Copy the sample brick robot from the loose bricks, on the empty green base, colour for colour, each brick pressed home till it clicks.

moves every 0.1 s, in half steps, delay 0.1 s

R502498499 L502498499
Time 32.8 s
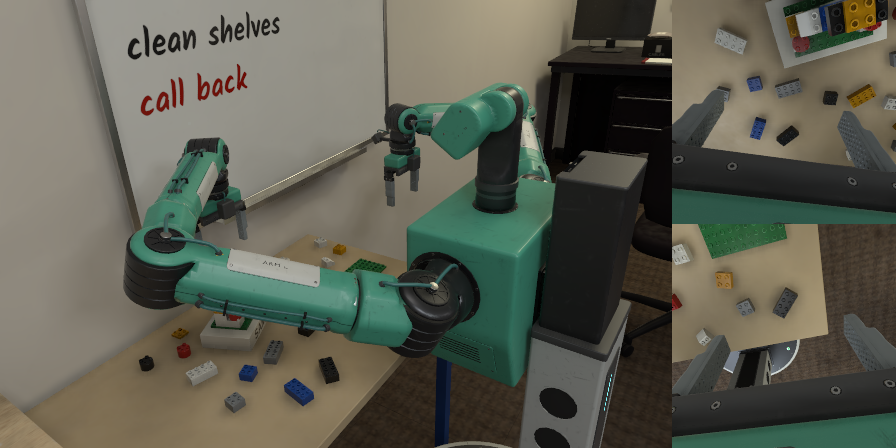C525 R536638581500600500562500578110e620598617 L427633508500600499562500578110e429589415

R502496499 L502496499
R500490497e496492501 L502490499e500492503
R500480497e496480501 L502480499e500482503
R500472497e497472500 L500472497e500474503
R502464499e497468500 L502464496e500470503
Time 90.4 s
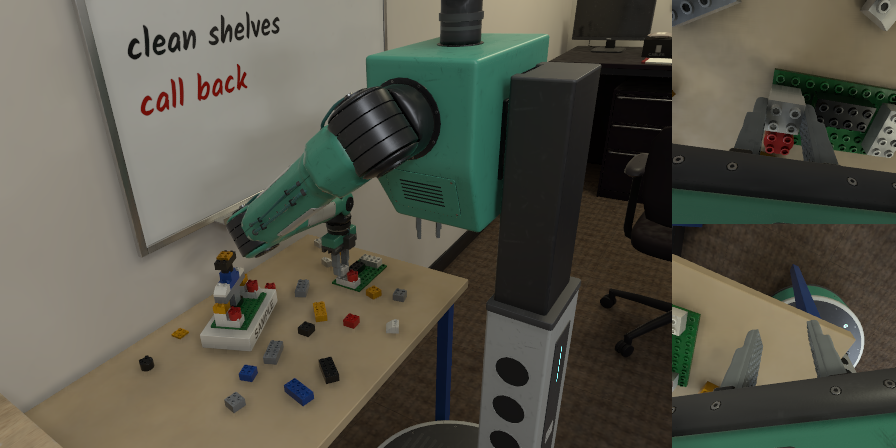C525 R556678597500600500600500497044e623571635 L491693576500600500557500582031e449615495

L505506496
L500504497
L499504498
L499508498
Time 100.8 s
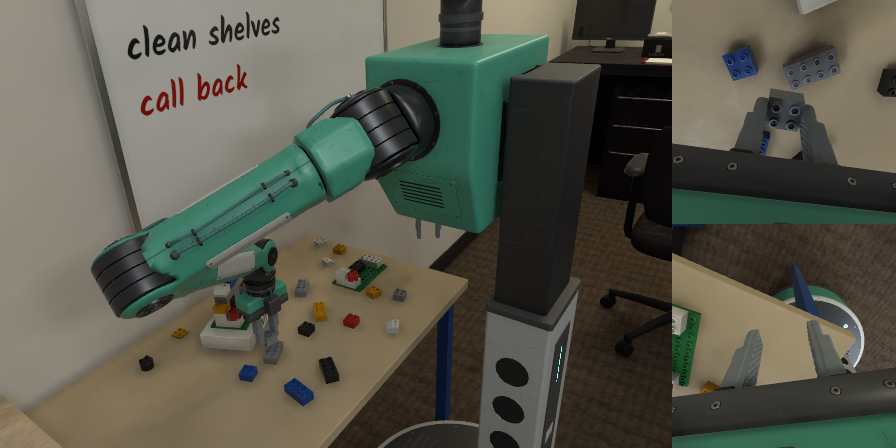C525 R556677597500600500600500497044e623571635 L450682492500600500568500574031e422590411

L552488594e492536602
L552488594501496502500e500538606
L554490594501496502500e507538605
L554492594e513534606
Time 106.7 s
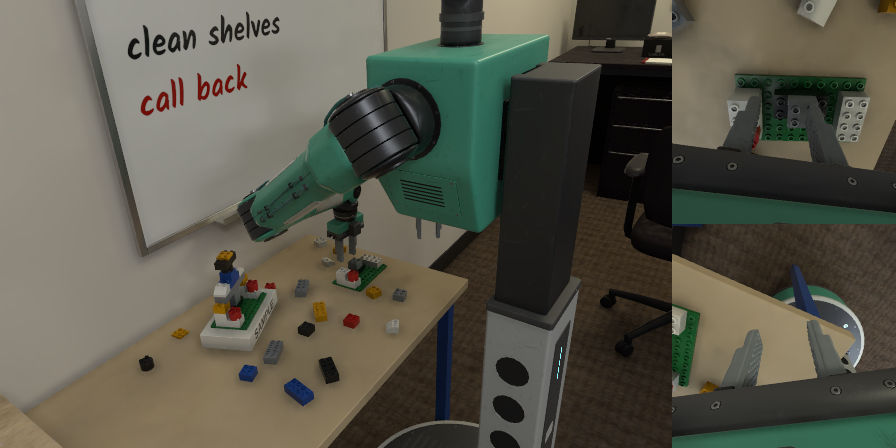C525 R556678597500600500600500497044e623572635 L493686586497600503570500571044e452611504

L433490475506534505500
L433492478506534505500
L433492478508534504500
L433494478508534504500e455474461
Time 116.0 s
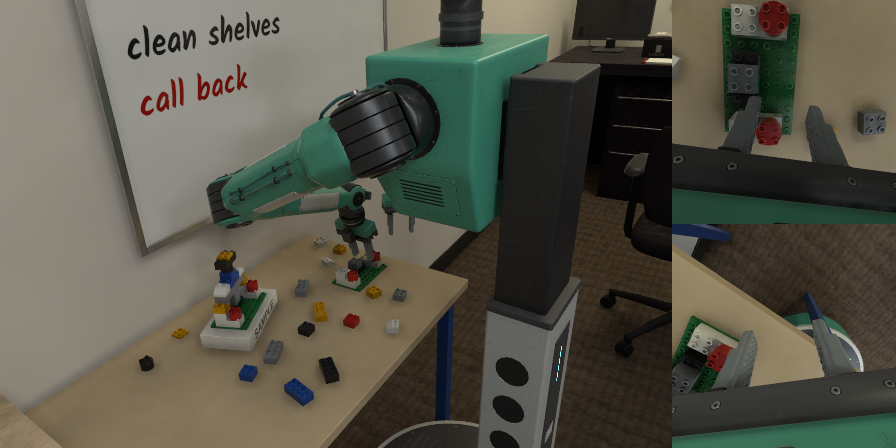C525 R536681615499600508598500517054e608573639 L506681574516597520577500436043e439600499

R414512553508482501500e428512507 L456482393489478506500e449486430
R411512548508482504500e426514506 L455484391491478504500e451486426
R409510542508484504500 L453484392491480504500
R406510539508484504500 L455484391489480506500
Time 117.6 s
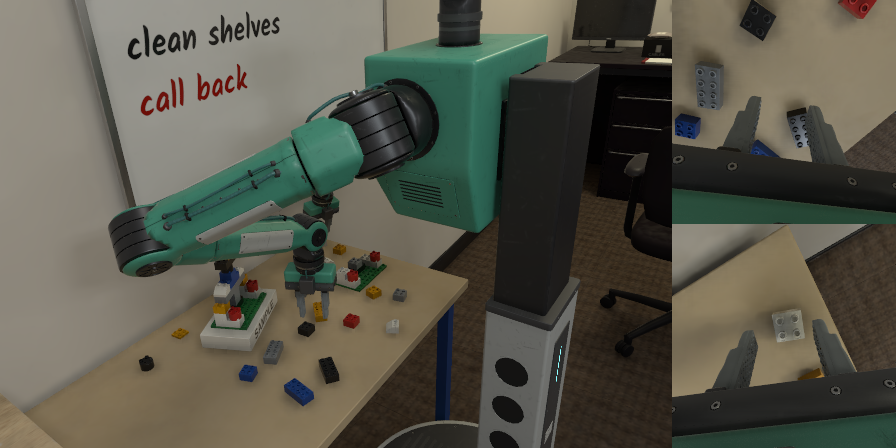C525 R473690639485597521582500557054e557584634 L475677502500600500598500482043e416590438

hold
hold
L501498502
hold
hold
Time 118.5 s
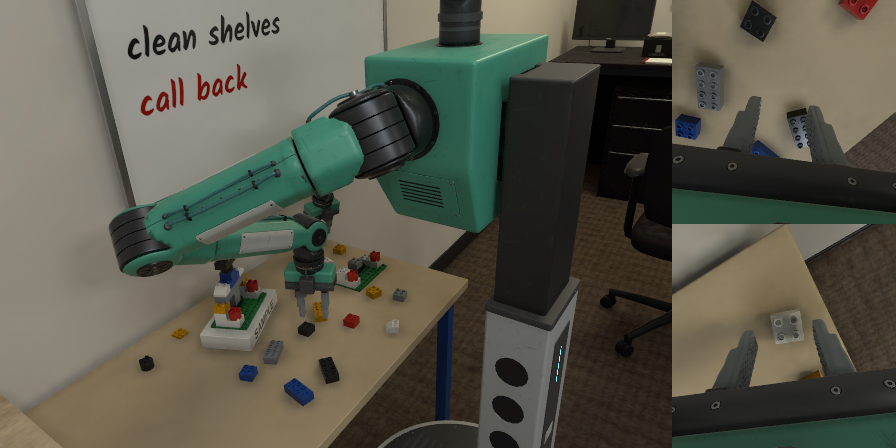C525 R473694640485597521582500557054e556586633 L475678503500600500598500482043e416590438

R503532500
R503524500
R502514499
hold
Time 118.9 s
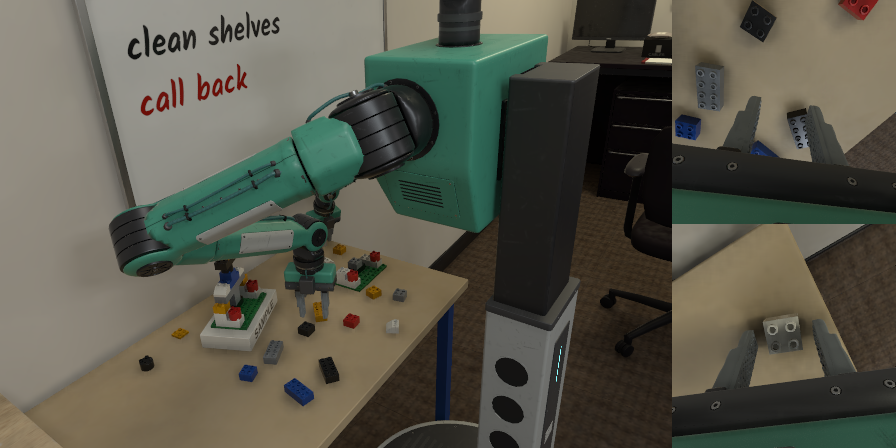C525 R474699640485597521582500557054e555589631 L475678503500600500598500482043e416590438

hold
R502498499500498500460
R502498499500498500460
R502498499500500500460
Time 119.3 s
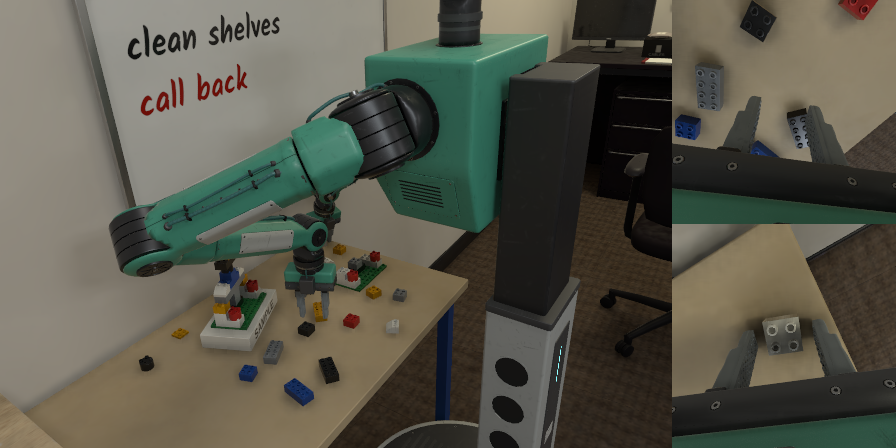C525 R474700640485597521581500558044e555590631 L475678503500600500598500482043e416590438

R502498499500502500467
hold
hold
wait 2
R509480488
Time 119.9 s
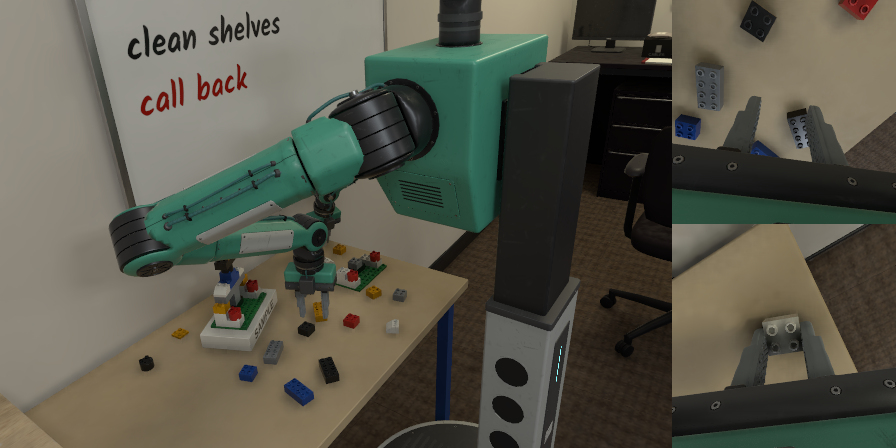C525 R474700640485597521582500557031e555590631 L475678503500600500598500482043e416590438

R520462477500498500500
R535452463500492500500e530464523
R547452449500486500500
R558456441500484500500
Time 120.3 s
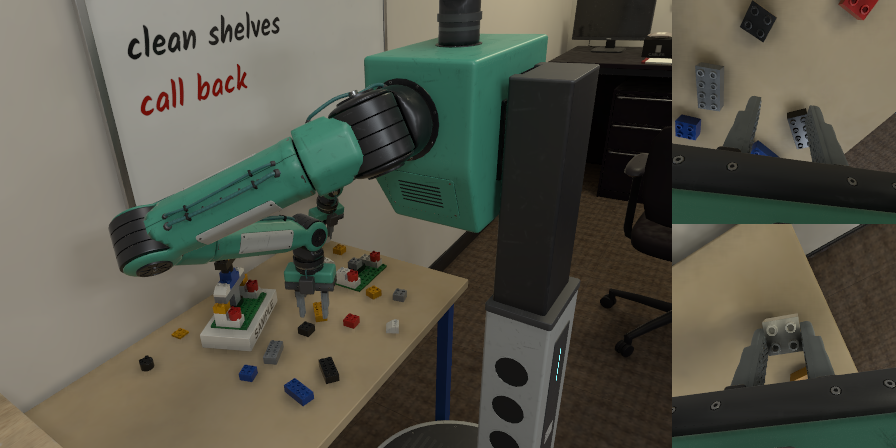C525 R477693635484597521580500560031e560585634 L475678503500600500598500482043e416590438

R566466435500484500500
R569474432499482498500
R571480431499482498500
R572488430500484500500
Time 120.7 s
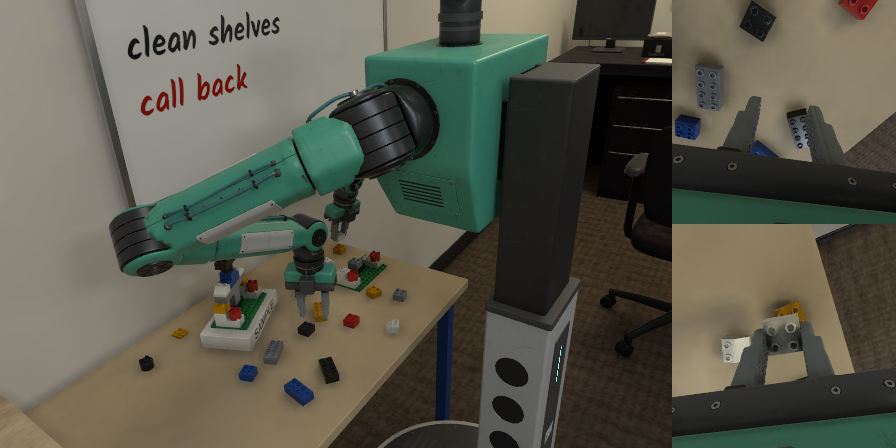C525 R491686622482596519572500569031e571580638 L475678503500600500598500482043e416590438

R571496431500484500500
R559510442499482498500 L502498499
R544524456499482498500e512510499
R523528475500486500500e498510497
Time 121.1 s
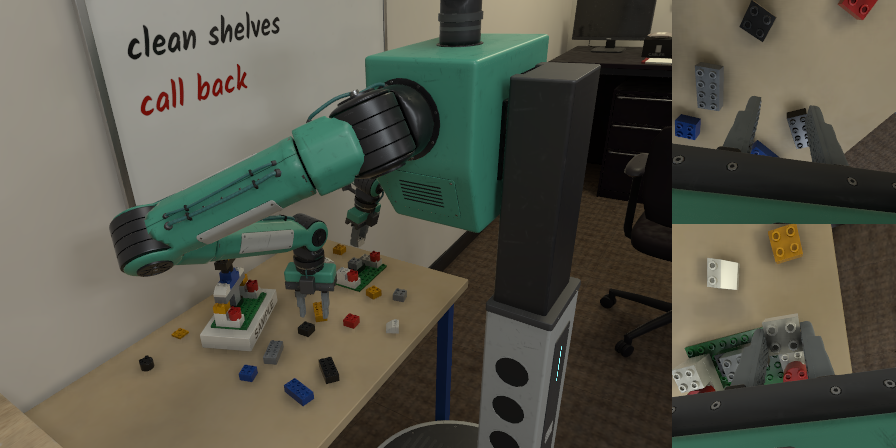C525 R505685608480597516563500578031e581580639 L475678503500600500598500482043e416590438

R507524490500490500500
R500514497
R502504499500498500500
hold
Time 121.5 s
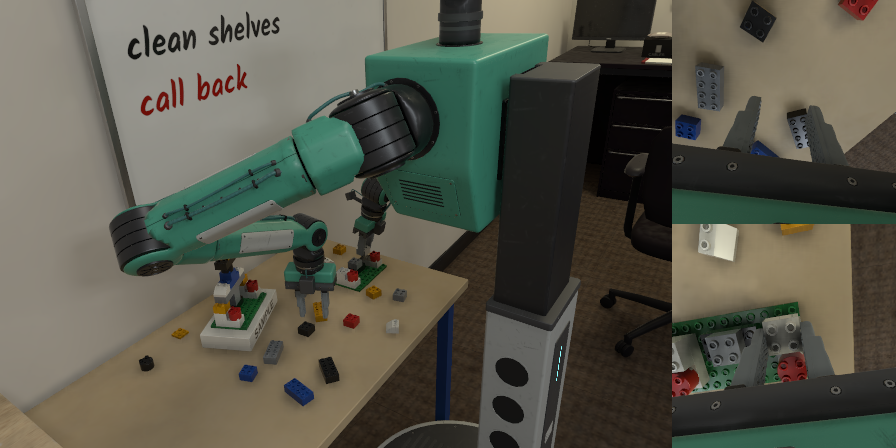C525 R508691605479597514556500583031e580582639 L475678503500600500598500482043e416590438

hold
R509502496
R515506493
R511506494
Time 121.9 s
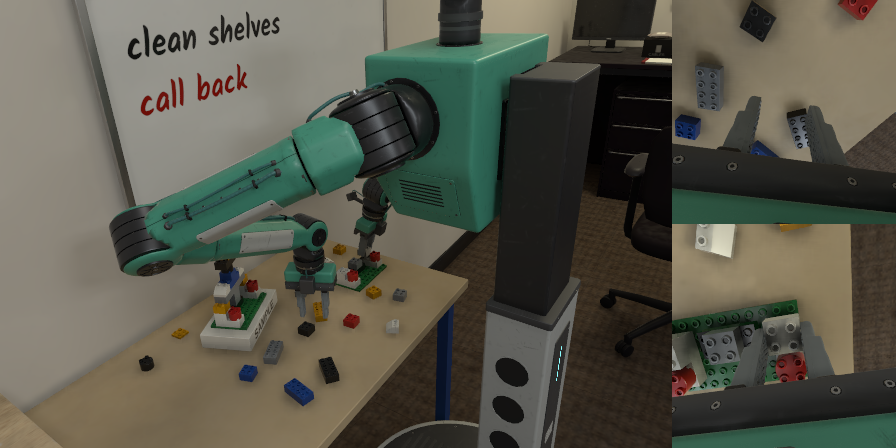C525 R509691604479597515556500583031e581582639 L475678503500600500598500482043e416590438

R505504496
R500504497
R500506497
R502508499
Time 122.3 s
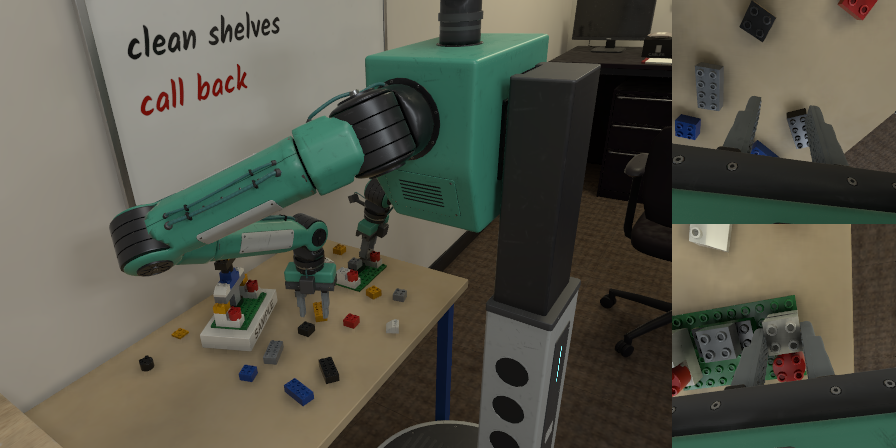C525 R510693604479597515556500583031e581583638 L475678503500600500598500482043e416590438

R502512499
R502514499
R502514499
hold
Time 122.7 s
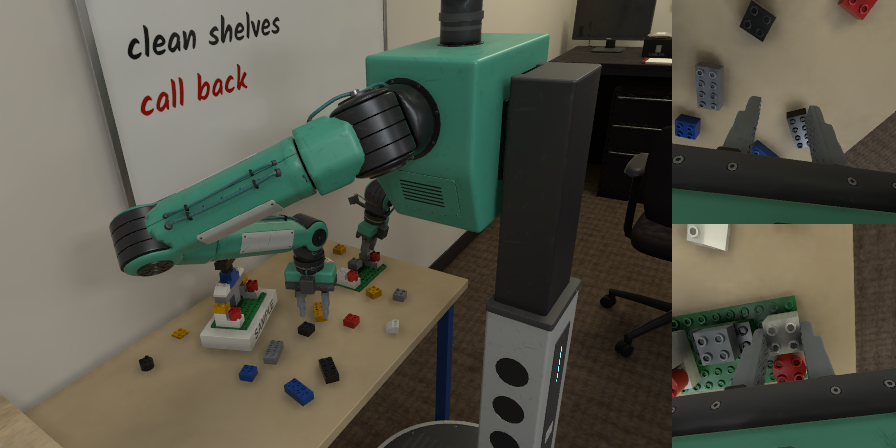C525 R510694604479597515556500583031e581584638 L475678503500600500598500482043e416590438

R502510499
R502506499
R502500499
R502498499
hold
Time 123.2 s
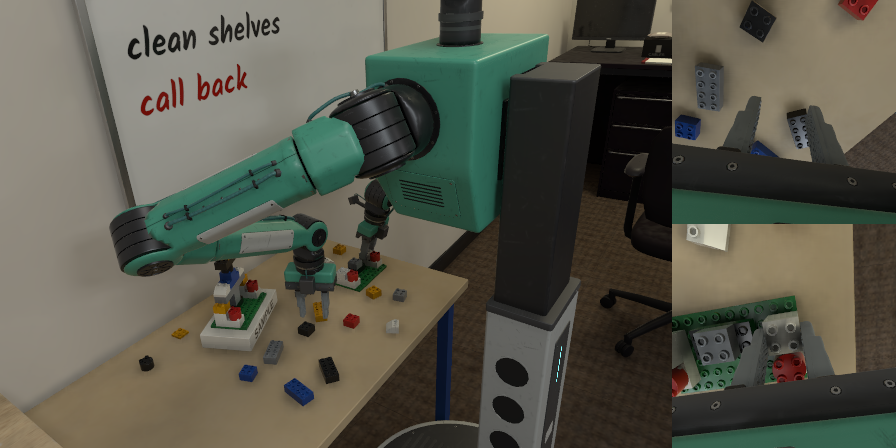C525 R510694604479597515556500583031e581584638 L475678503500600500598500482043e416590438

hold
R502498499500500500513
hold
hold
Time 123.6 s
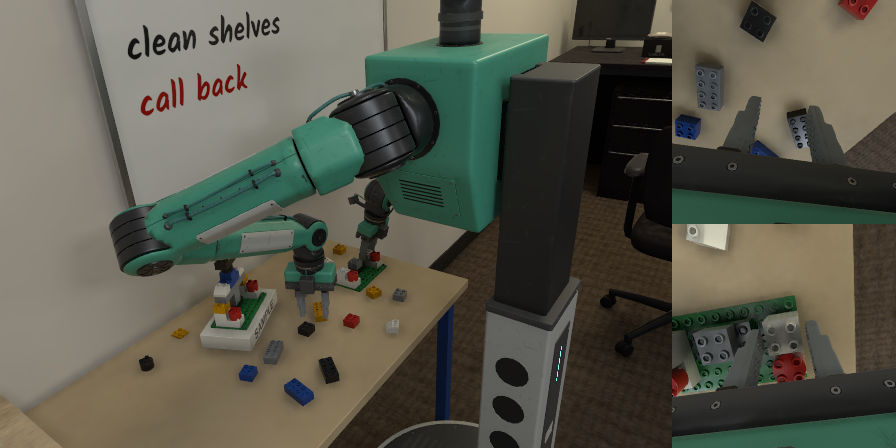C525 R510694604479597515556500583044e581584638 L475677503500600500598500482043e416590438

hold
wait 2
R500478500
R495458506
R474456525495500494500
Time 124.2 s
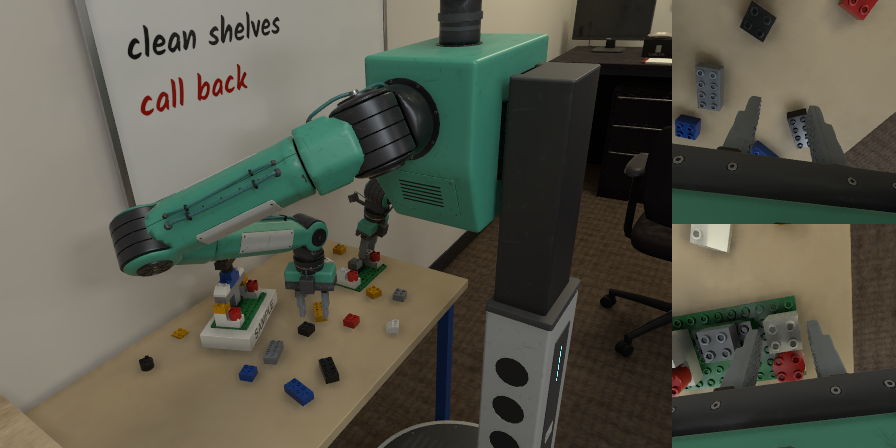C525 R509690604479597515556500583044e581583638 L475678503500600500598500482043e416590438

R453466544490500487510
R436478558491500484500
R433492564489500483500
R438508557489500483500
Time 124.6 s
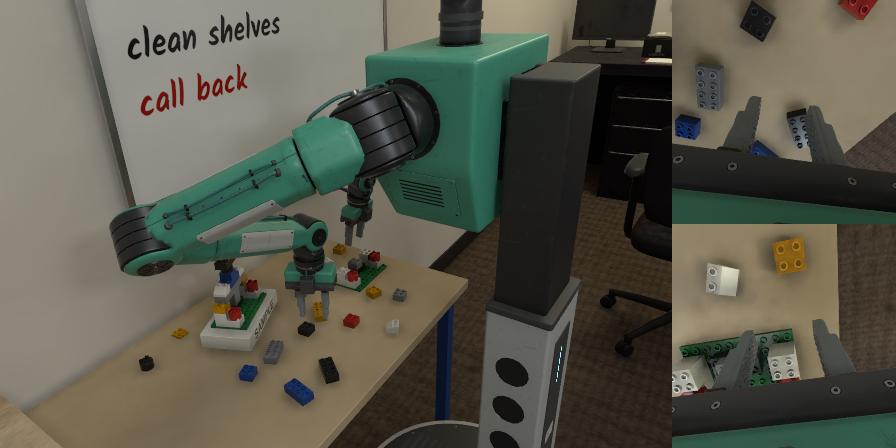C525 R499685615488599509556500583054e575576640 L475678503500600500598500482043e416590438

R450520546489502486500
R471526527492502489500
R488526511494500492500
R498516501
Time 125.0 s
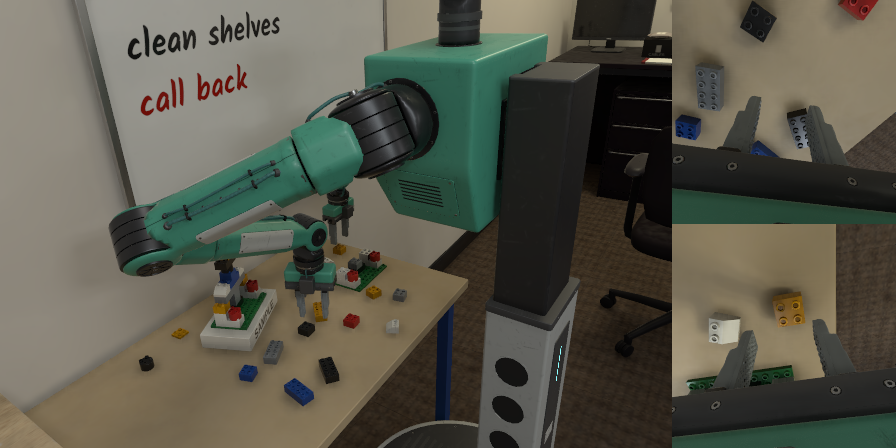C525 R490689623498600501557500582054e563577637 L475678503500600500598500482043e416590438

R503506500500500497500
hold
R502498499500500500500
hold
R500498500
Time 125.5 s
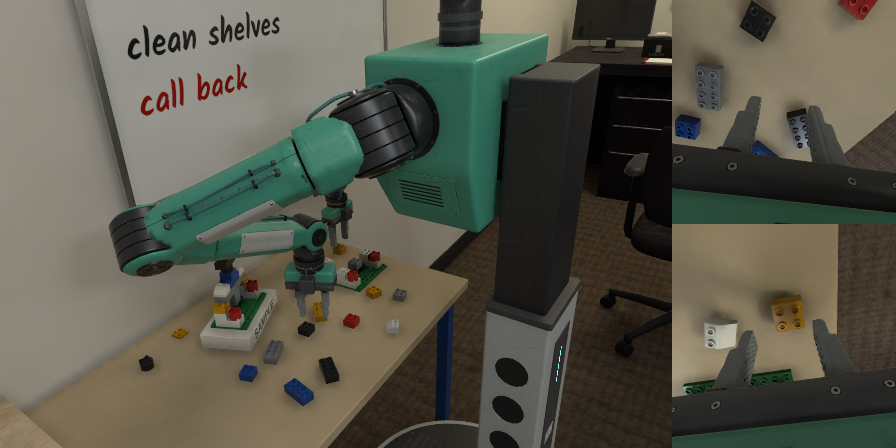C525 R490691624500600500557500582054e561579636 L475678503500600500598500482043e416590438

R500506503
R499514506
R500520507
R500524507
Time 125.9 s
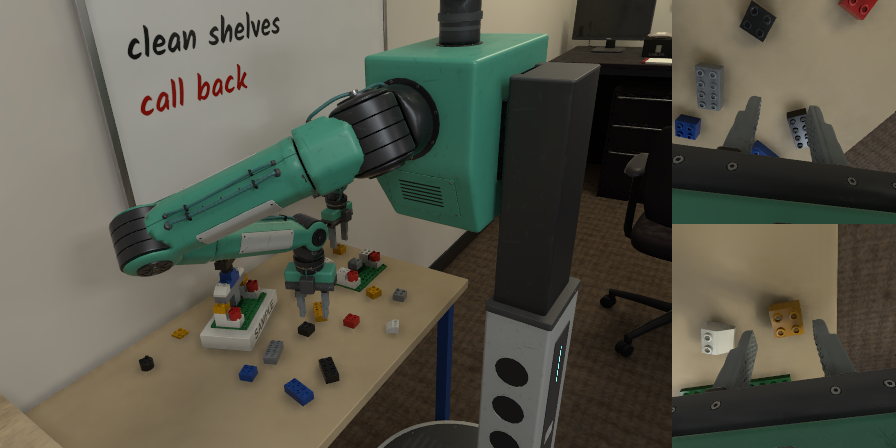C525 R489693625500600500557500583054e561580636 L475678503500600500598500482043e416590438

R501526504
R500526500
R502518499e485508494
R502510499e489504496
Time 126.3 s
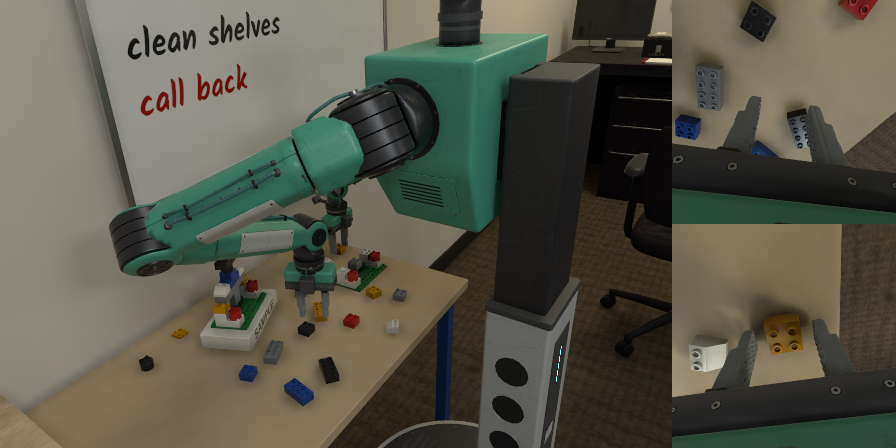C525 R489699626500600500557500582054e559584634 L475678503500600500598500482043e416590438

hold
R503500498500498500500
hold
R502498499500500500460
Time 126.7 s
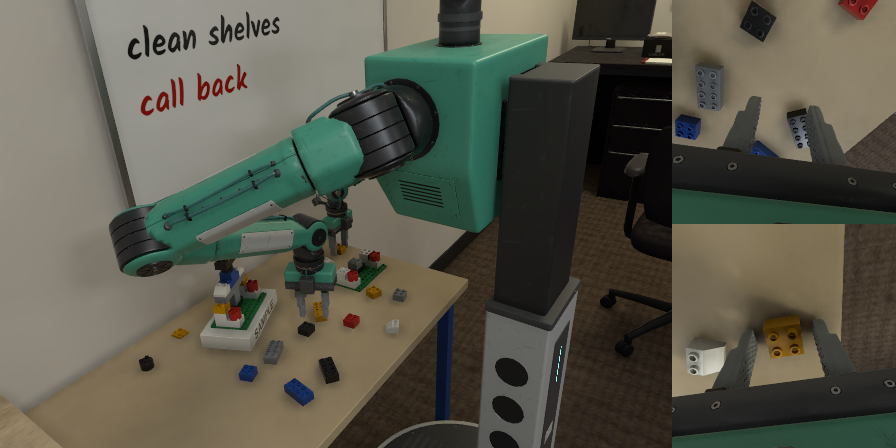C525 R489700626500600500556500583054e558584634 L475678503500600500598500482043e416590438

R502498499500500500460
R502498499500500500460
R502498499501500502490
R502498499501500502490
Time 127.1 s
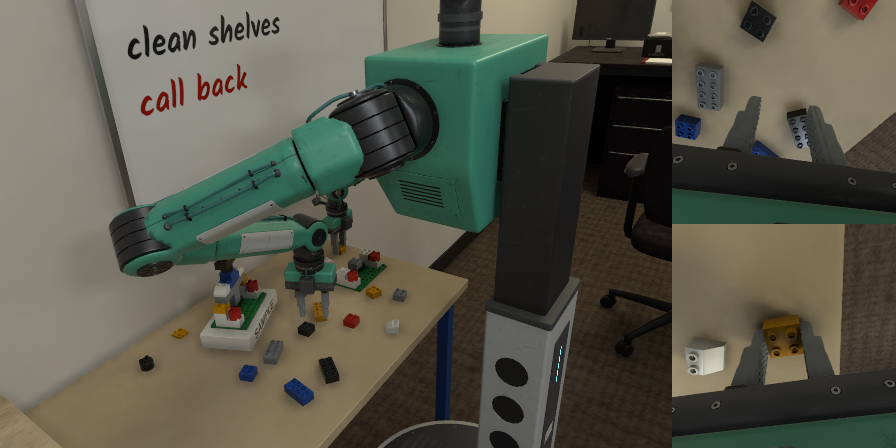C525 R489700626500600500556500583031e558584634 L475678503500600500598500482043e416590438

R502498499500500500490
hold
hold
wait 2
R503480498
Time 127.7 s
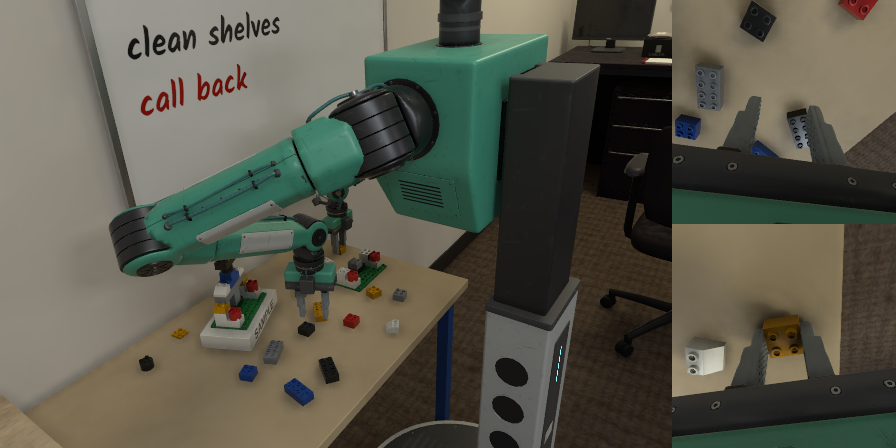C525 R489700626500600500556500583031e558584634 L475678503500600500598500482043e416590438

R507460492
R520448480
R535446466
R545450453
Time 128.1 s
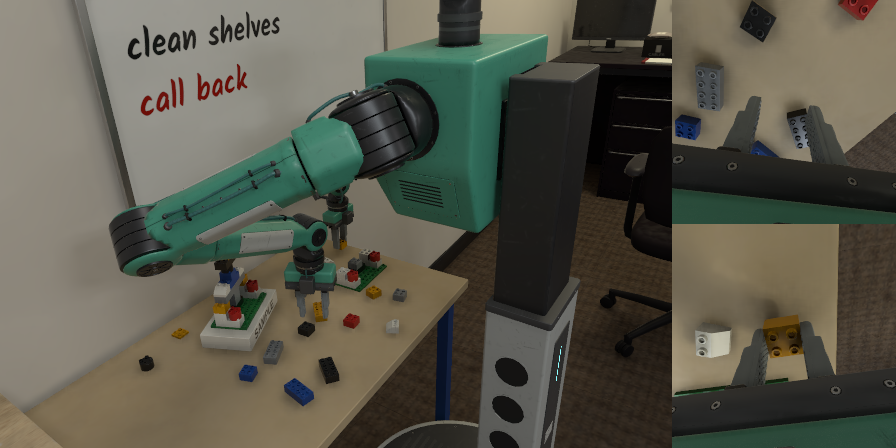C525 R491693624500600500556500583031e562580636 L475678503500600500598500482043e416590438

R552456446
R555462440
R557470439
R550490447
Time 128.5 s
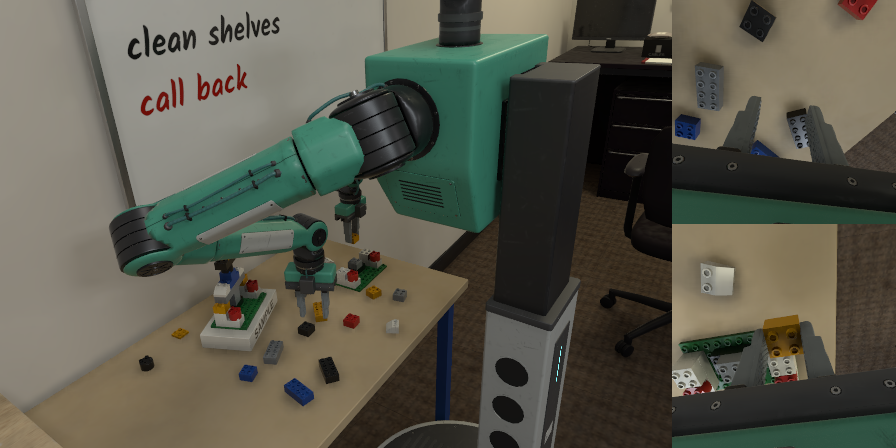C525 R501684613499600500556500583031e571574640 L475678503500600500598500482043e416590438

R538506458e507506500
R523518477e496508498
R508518491
R502512499
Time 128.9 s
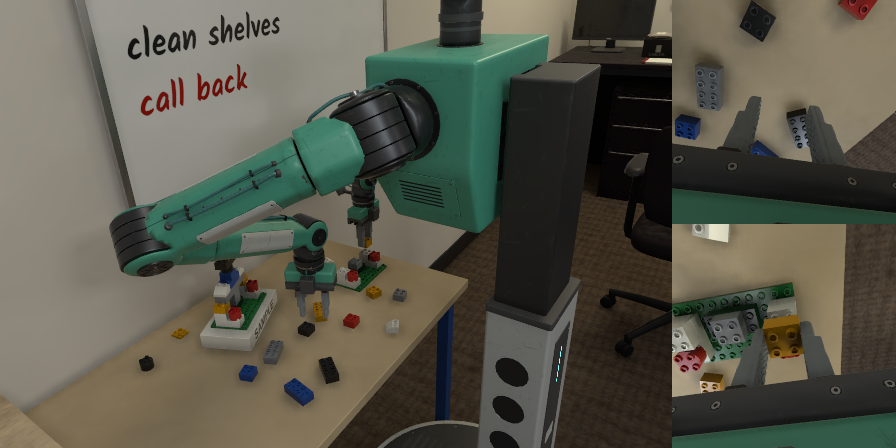C525 R509684604500600500556500583031e574574640 L475678503500600500598500482043e416590438

hold
hold
hold
R500502497
R500508497
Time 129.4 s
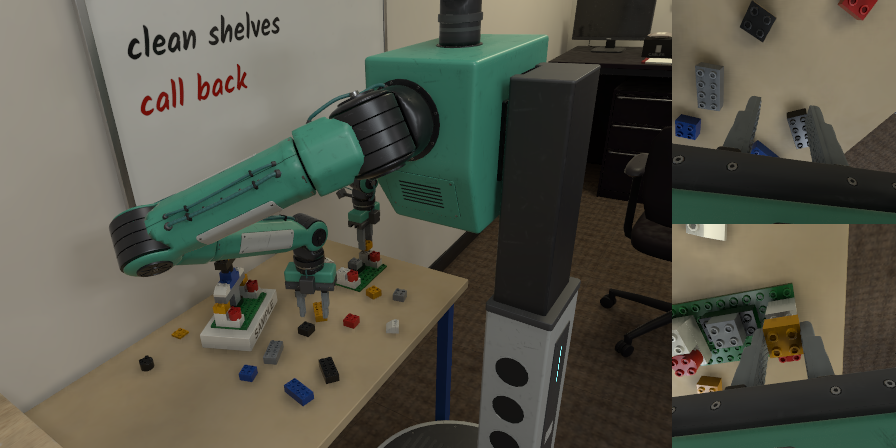C525 R509686604500600500556500583031e574575640 L475678503500600500598500482043e416590438

R500508497
R502504499
R502504499
R502504499
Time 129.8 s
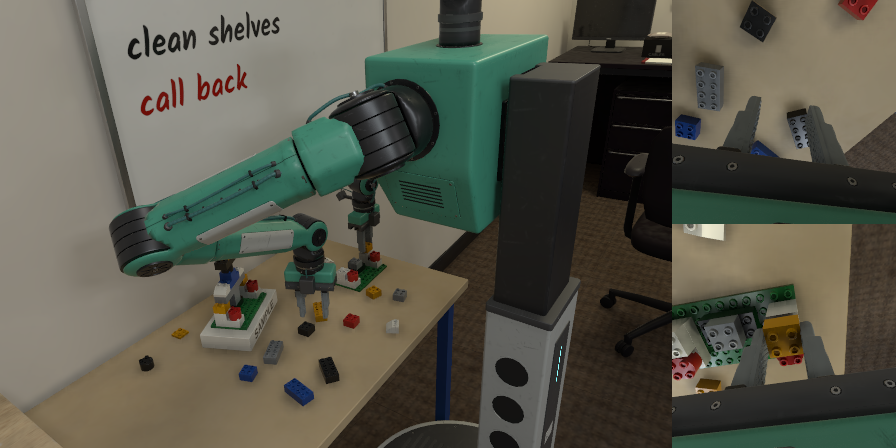C525 R509688604500600500556500583031e573576640 L475678503500600500598500482043e416590438

R500508497
R500512497
R500514497
R500512497
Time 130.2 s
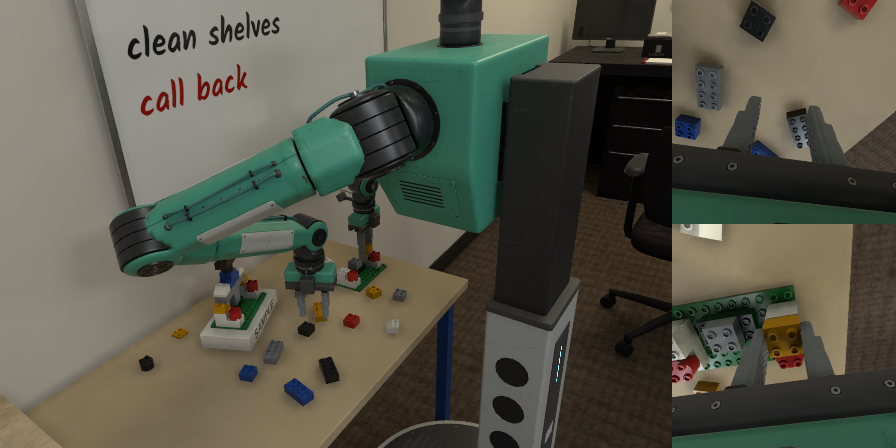C525 R509689604500600500556500583031e572577639 L475677503500600500598500482043e416590438

hold
hold
R502506499
R502500499
R502498499
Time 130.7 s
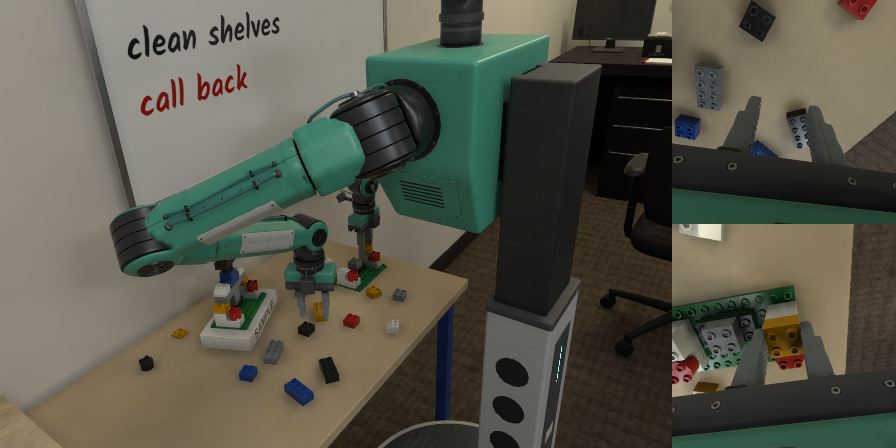C525 R509689604500600500556500583031e572577639 L475678503500600500598500482043e416590438

hold
hold
R502498496500498500513
hold
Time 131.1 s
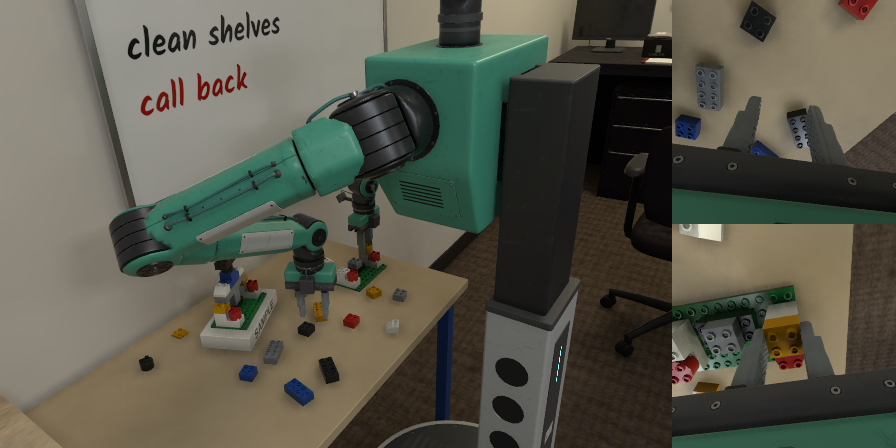C525 R509689604500600500556500583032e572577639 L475677503500600500598500482043e416590438

R502498499500500500500
hold
hold
hold
R502476496
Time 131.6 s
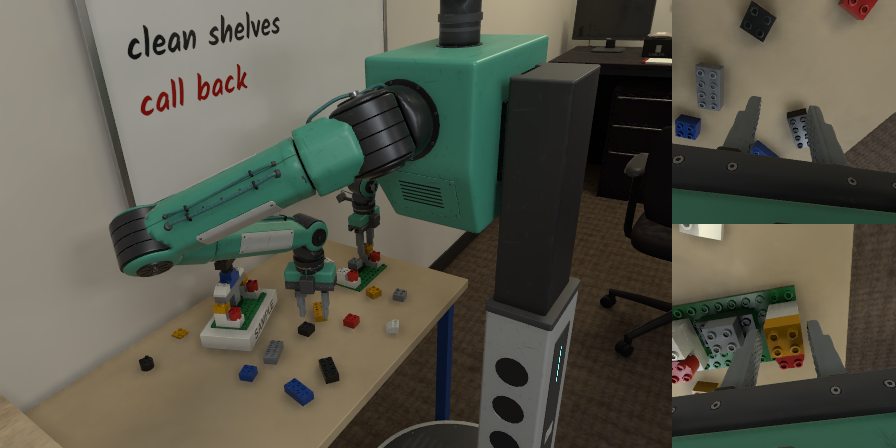C525 R509689604500600500556500583044e572577639 L475678503500600500598500482043e416590438

R504450492
R514438469500496500500
R526442442500494500510
R537464417500492500500
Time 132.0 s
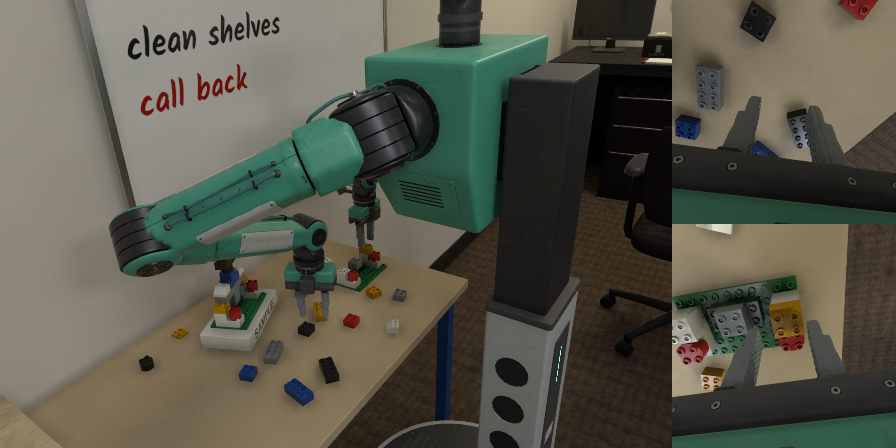C525 R511681601500600500555500584044e575573641 L475678503500600500598500482043e416590438

R543488402500492500500e480516493
R546508395499492498500
R544518396499492498500
R545526398500492500500
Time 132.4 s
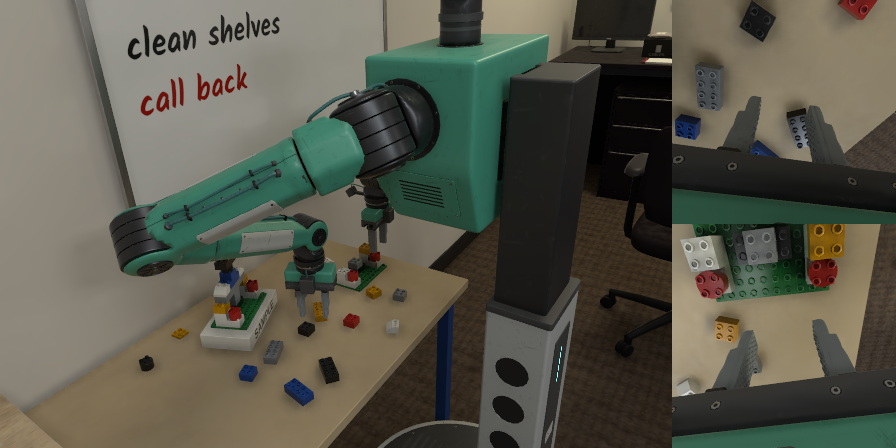C525 R520678578500600500549500587054e571579639 L475678503500600500598500482043e416590438

R545530400500492500500
R541534411500492500500
R533538425500492500500
R522538450500494500500
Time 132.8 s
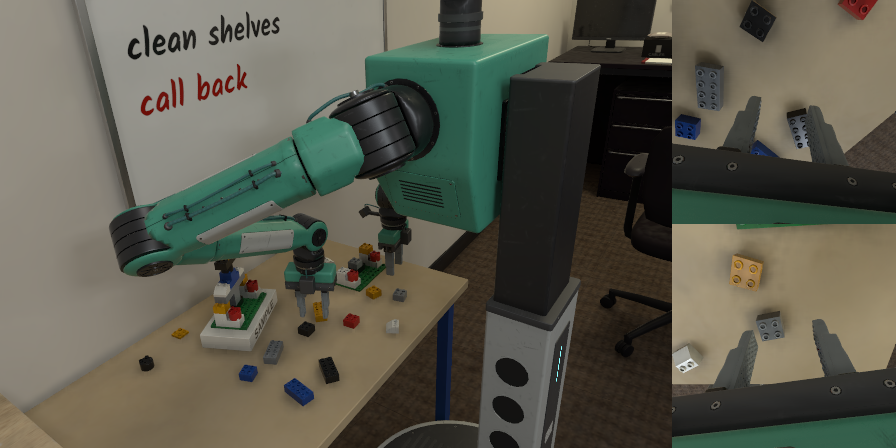C525 R528684560500600500544500590054e565589634 L475678503500600500598500482043e416590438

R512534473498494501500
R506520491
hold
R502498499
